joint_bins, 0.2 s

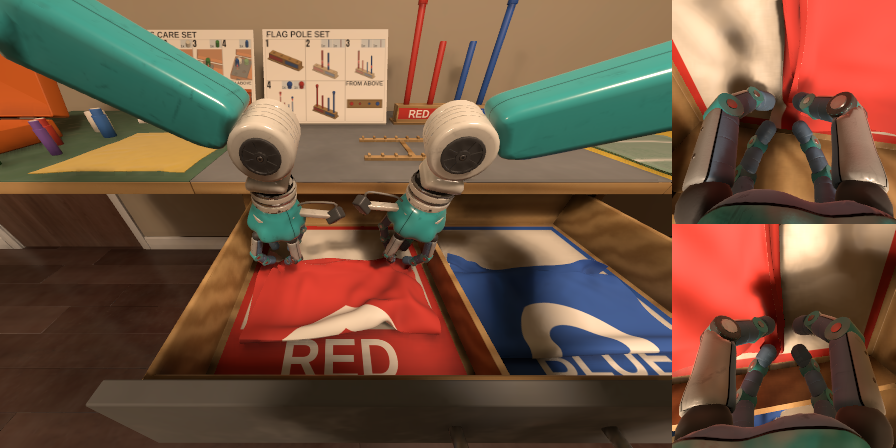R joints 70 38 -88 96 62 -62 125, 466 -113 719, 19 10 -98, 70 -71 6, 25, tips 0 -20 123, 20 0 123, 0 19 123, -19 0 123. L joints 84 27 -103 90 70 -64 134, 462 98 721, 20 11 -97, -69 -69 -22, 26, tips 0 20 123, 20 0 123, 0 -20 123, -20 0 123. Torso joints 393. Base. Head 0 36. Camera 165 0 1000, 81 0 -59, 0 -100 0

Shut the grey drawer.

132 131 131 131 133 124 127 52 128 128 128 128 128 128 128 128 128 128 128 128 132 131 132 131 132 124 125 53 128 128 128 128 128 128 128 128 128 128 128 128 128 128 128 128 128 128
